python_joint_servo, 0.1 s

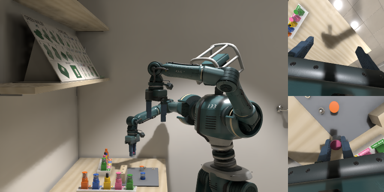R joints 94 103 -110 112 -98 76 -113, 284 -506 965, -1 -1 -100, 84 55 -1, 26. L joints 132 23 -113 76 127 -96 47, 488 130 1289, 0 0 -100, 0 100 0, 110. Torso joints 489. Base. Camera 1217 1366 1485, -48 -88 -7, -88 48 0
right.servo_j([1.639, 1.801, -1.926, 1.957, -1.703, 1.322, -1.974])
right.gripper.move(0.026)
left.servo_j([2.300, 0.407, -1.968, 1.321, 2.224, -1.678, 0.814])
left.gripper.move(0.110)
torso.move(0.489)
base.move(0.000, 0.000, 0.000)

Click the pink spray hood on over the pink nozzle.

right.servo_j([1.652, 1.679, -1.868, 1.814, -1.640, 1.376, -2.007])
right.gripper.move(0.000)
